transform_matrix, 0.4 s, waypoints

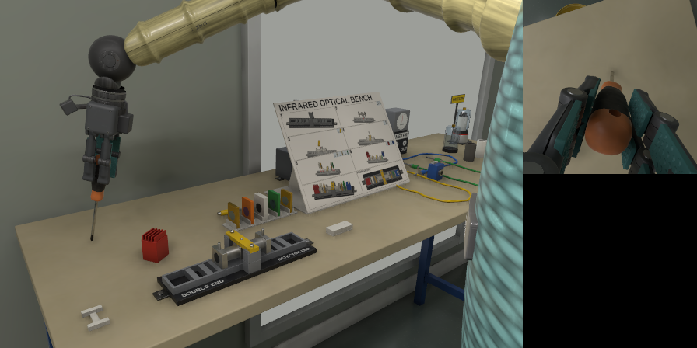R 882 -282 166, 20 10 -98, 45 -89 0, 32. Camera 213 300 433, 43 -85 -32, -89 -45 0
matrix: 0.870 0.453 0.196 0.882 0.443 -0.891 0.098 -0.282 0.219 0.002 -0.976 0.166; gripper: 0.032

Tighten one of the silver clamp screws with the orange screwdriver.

matrix: 0.869 0.454 0.194 0.882 0.444 -0.891 0.097 -0.284 0.217 0.002 -0.976 0.209; gripper: 0.030
